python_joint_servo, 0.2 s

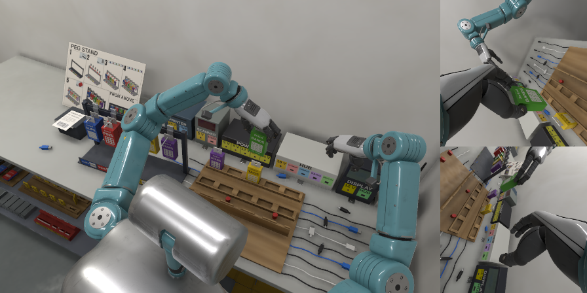R joints 113 20 -49 58 89 -89 -50, 647 -114 321, 39 2 -92, 11 99 7, 56, tips 15 11 124, 21 82 126, 4 82 125. L joints 121 36 -64 87 103 -80 -29, 557 115 337, 40 0 -92, -16 99 -7, 48, tips 15 -15 124, 21 -77 126, 4 -78 125. Torso joints 202. Base. Camera -55 -225 948, 56 45 -70, 66 -75 5
right.servo_j([1.973, 0.342, -0.853, 1.009, 1.546, -1.550, -0.868])
right.gripper.move(0.056)
right.move_thumb(0.015, 0.011, 0.124)
right.move_index(0.021, 0.082, 0.126)
right.move_middle(0.004, 0.082, 0.125)
left.servo_j([2.120, 0.625, -1.119, 1.513, 1.794, -1.405, -0.509])
left.gripper.move(0.048)
left.move_thumb(0.015, -0.015, 0.124)
left.move_index(0.021, -0.077, 0.126)
left.move_middle(0.004, -0.078, 0.125)
torso.move(0.202)
base.move(0.000, 0.000, 0.000)

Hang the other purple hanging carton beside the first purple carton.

right.servo_j([1.977, 0.334, -0.857, 1.010, 1.543, -1.550, -0.860])
right.move_thumb(0.015, 0.012, 0.124)
left.servo_j([2.116, 0.638, -1.115, 1.521, 1.798, -1.405, -0.513])
left.gripper.move(0.033)
left.move_thumb(0.015, -0.022, 0.123)
left.move_index(0.021, -0.072, 0.125)
left.move_middle(0.004, -0.075, 0.124)
base.move(-0.004, 0.014, 0.017)
